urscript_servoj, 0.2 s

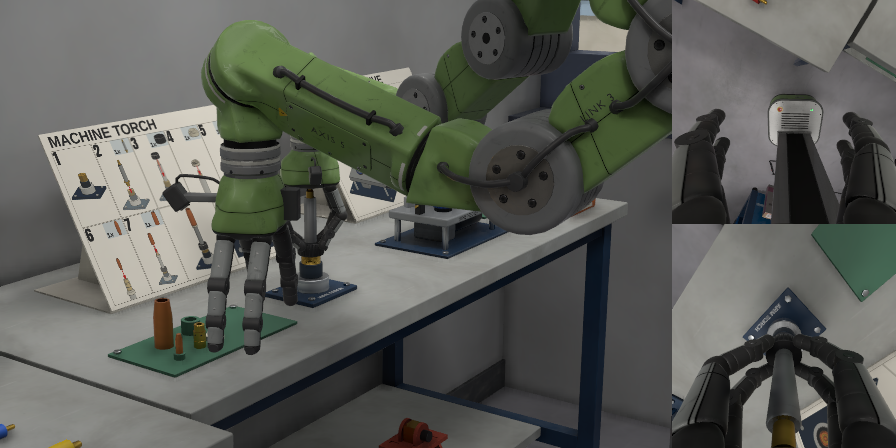R joints 41 26 15 57 139 120 76, 471 -543 891, 0 0 -100, 93 37 0, 20, tips 19 -18 146, 18 18 146, -18 17 146, -18 -18 146. L joints -18 -46 84 73 124 143 -128, 376 100 987, 0 0 -100, 0 -100 0, 126, tips 18 74 147, 18 -74 147, -18 -74 147, -18 74 147. Torso joints 810. Base. Camera 64 1147 1363, 20 -95 -25, -98 -21 -1
servoj([0.7226, 0.4531, 0.2556, 0.9913, 2.4274, 2.0910, 1.3306]) # right
rq_move(216) # right
set_thumb([0.019, -0.018, 0.146]) # right
set_index([0.018, 0.018, 0.146]) # right
set_middle([-0.018, 0.017, 0.146]) # right
set_ring([-0.018, -0.018, 0.146]) # right
servoj([-0.3158, -0.8038, 1.4579, 1.2697, 2.1665, 2.4886, -2.2305]) # left
rq_move(0) # left
set_thumb([0.018, 0.074, 0.147]) # left
set_index([0.018, -0.074, 0.147]) # left
set_middle([-0.018, -0.074, 0.147]) # left
set_ring([-0.018, 0.074, 0.147]) # left
set_torso([0.810])
set_base([0.000, 0.000, 0.0000])

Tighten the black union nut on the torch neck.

servoj([0.7234, 0.4694, 0.2158, 1.0234, 2.4215, 2.1082, 1.8576]) # right
rq_move(245) # right
set_thumb([0.018, -0.002, 0.140]) # right
set_index([0.018, -0.006, 0.136]) # right
set_middle([-0.018, -0.003, 0.137]) # right
set_ring([-0.018, 0.004, 0.137]) # right
servoj([-0.3151, -0.8047, 1.4576, 1.2708, 2.1671, 2.4881, -2.2308]) # left
set_base([0.000, 0.000, 0.0002])
